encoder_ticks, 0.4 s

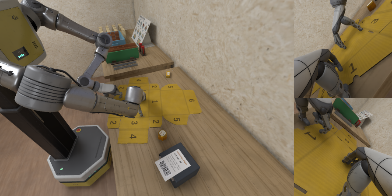R joints 72 35 -114 67 -12 24 73, 645 -55 14, 11 5 -99, 1 100 5, 104, tips 9 -11 132, 24 108 136, 6 113 135, -11 113 131. L joints 57 22 -111 112 6 -105 119, 478 34 11, 22 25 -94, -97 -4 -24, 24, tips 15 -22 123, 17 -77 124, 6 -47 80, -11 -43 72. Torso joints 822. Base. Camera 718 -643 614, -4 74 -67, 100 0 -6
2864,2452,752,2815,1907,2321,2883,104,9,-11,132,24,108,136,6,113,135,-11,113,131,2698,2304,785,3319,2117,849,3401,24,15,-22,123,17,-77,124,6,-47,80,-11,-43,72,822,0,0,2048

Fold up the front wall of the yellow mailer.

2849,2434,746,2786,1909,2329,2875,90,10,-6,133,25,98,138,7,114,135,-11,113,131,2710,2307,783,3323,2126,850,3406,9,17,-32,122,17,-78,124,6,-47,80,-11,-43,72,820,0,0,2048
